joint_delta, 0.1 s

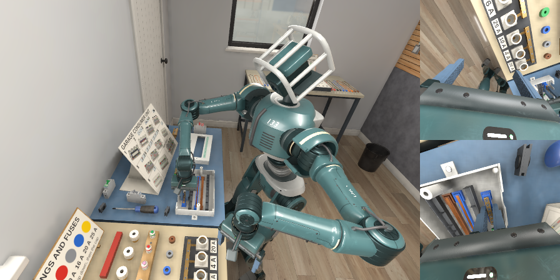R joints 83 12 -106 85 -96 72 5, 450 -10 27, 0 0 -100, 93 -35 0, 13. L joints 94 78 -88 113 -88 95 -115, 388 377 198, 0 1 -100, 51 -86 -1, 110. Torso joints 450. Base. Camera 618 659 847, -31 -75 -58, -94 34 6

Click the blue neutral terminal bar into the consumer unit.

R501502500506500500503487 L501500501500500501500500 B500500500
